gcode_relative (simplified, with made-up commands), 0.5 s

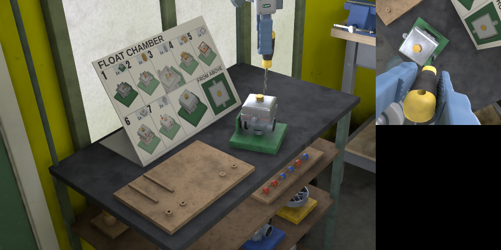R 551 42 254, -1 0 -100, 52 -86 -1, 32. Base. Camera 39 1119 745, 50 -69 -52, -83 -55 -7

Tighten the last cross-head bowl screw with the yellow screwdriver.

G91 G1 X-2.6 Y-1.3 Z0.0 A0.3 B0.3 C-11.8 S0.1
